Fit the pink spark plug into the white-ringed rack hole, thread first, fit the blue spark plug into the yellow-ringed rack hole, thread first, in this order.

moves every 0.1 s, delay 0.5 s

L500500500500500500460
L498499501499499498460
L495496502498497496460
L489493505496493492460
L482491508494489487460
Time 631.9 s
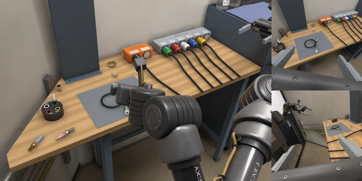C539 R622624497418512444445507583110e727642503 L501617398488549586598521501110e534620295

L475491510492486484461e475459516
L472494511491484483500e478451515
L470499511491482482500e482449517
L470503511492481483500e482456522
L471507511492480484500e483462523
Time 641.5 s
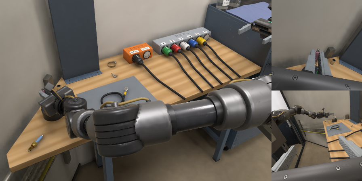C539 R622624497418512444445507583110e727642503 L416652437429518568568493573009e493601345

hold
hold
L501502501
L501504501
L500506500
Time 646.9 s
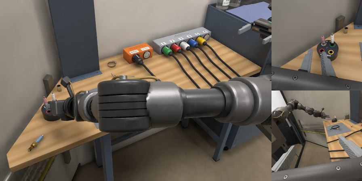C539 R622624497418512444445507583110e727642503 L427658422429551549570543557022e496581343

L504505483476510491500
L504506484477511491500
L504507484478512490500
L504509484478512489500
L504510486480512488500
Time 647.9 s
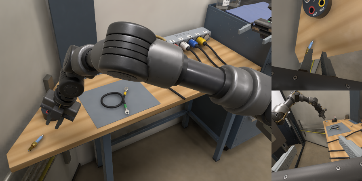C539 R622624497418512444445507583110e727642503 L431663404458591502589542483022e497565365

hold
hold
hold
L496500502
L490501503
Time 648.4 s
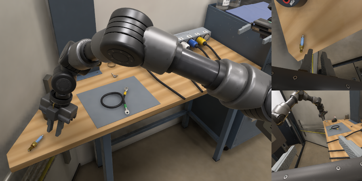C539 R622624497418512444445507583110e727642503 L433667400471595486590522462022e496566380

L481505505
L474510506
L472516506
L474521504
L481522501
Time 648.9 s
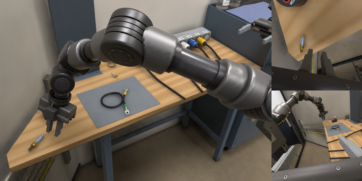C539 R622624497418512444445507583110e727642503 L431667400472595486590521462022e496567381

L487520500
L493514499
L497508499
hold
hold
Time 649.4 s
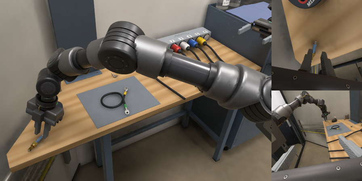C539 R622624497418512444445507583110e727642503 L419674403473595485590520462022e493579391

hold
L500501500
L499502499500500500478
hold
hold
hold
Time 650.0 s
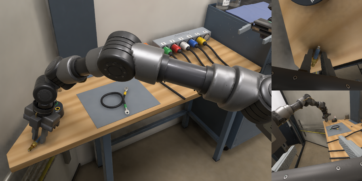C539 R622624497418512444445507583110e727642503 L416680403472595486590521462022e492586393

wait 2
L500500500
L500496500
L500491500501499501500
L501483502505497504500
L501478504509494507500
L502476506514490509500
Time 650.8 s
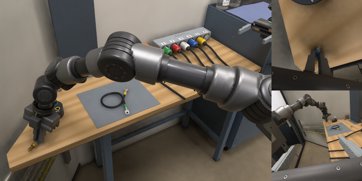C539 R622624497418512444445507583110e727642503 L416680403472595486590521462009e492587393

L502478508518488510500
L503481511521487511500
L504483512523487511500
L504484515524487510500
L504485517524488508500
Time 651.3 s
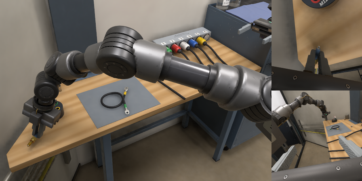C539 R622624497418512444445507583110e727642503 L416673404466594492590530470009e492580388

L504486518525489507500
L505487519526489507500
L506488518526490506500
L506488518527491504500
L505489519528493503500
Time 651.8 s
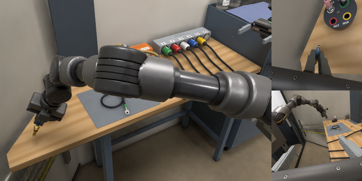C539 R622624497418512444445507583110e727642503 L418663410448583518585551509009e494576361

L505490519528494503500
L506492520528495502500
L506494520528495501500
L507496521528497500500
L506499520527498500500
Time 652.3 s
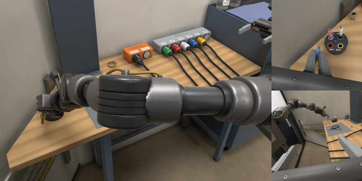C539 R622624497418512444445507583110e727642503 L421657420435563543575545548009e496581345

L506505519523499500500
L505510516516500500500
L504511512509500500500
L502509507504500500500
hold
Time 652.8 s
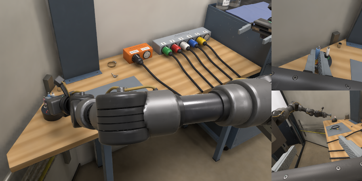C539 R622624497418512444445507583110e727642503 L424654430430535562570515570009e495588342

hold
hold
L501501500
L500503500
L500505499
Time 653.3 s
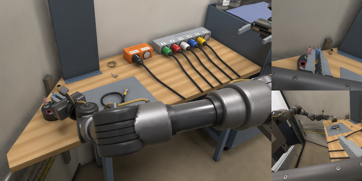C539 R622624497418512444445507583110e727642503 L426658437430522568570500572009e493601345

L500505499
L500504500
L500504500
L500505500
L500506500
L500505500
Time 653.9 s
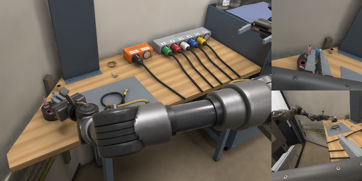C539 R622624497418512444445507583110e727642503 L426660436430522568570500572009e493602345

L501504499
L501504499
L500505500
L500505500
L500503500
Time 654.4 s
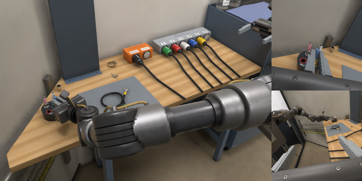C539 R622624497418512444445507583110e727642503 L426662437430522568570500572009e493605346

L500503500
L500504500
L500506499
L500507499
L499501500500500500500
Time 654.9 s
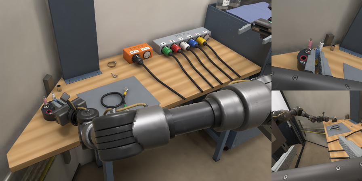C539 R622624497418512444445507583110e727642503 L426665437430522568570500572009e492607346

L500501500499500499500
hold
hold
hold
hold
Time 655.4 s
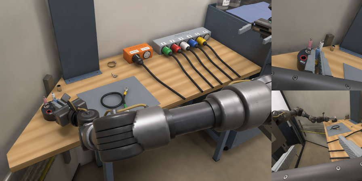C539 R622624497418512444445506583110e727642503 L426665437430520568570500572010e492608346

L500501500500500500510
L500501500500500500508
hold
hold
hold
L502498498
